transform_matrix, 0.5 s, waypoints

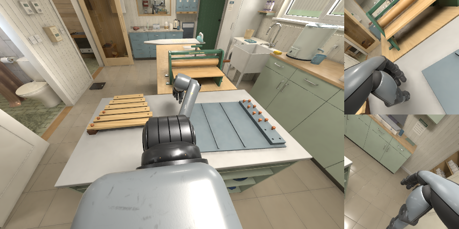R 586 -68 339, 0 0 -100, 100 0 0, 96, tips 17 -13 122, 29 106 123, 6 107 125, -18 107 121. L 184 697 107, 1 0 -100, 4 -100 0, 22, tips 17 -27 124, 25 -66 125, 6 -66 125, -13 -40 67. Base. Head 83 45. Camera 60 81 587, 9 71 -70, 99 -12 0
right matrix: 0.000 1.000 0.000 0.586 1.000 0.000 0.000 -0.068 0.000 0.000 -1.000 0.339; gripper: 0.096; thumb: 0.017 -0.013 0.122; index: 0.029 0.106 0.123; middle: 0.006 0.107 0.125; ring: -0.018 0.107 0.121
left matrix: 0.999 0.041 0.013 0.184 0.041 -0.999 -0.003 0.697 0.012 0.004 -1.000 0.107; gripper: 0.022; thumb: 0.017 -0.027 0.124; index: 0.025 -0.066 0.125; middle: 0.006 -0.066 0.125; ring: -0.013 -0.040 0.067
base: 0.000 0.000 0.000
head: 1.451 0.781

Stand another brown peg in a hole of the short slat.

right matrix: -0.001 1.000 -0.001 0.586 1.000 0.001 0.000 -0.068 0.000 -0.001 -1.000 0.339
left matrix: 0.943 -0.331 0.021 0.372 -0.331 -0.944 -0.009 0.640 0.023 0.002 -1.000 0.111; ring: -0.013 -0.040 0.066
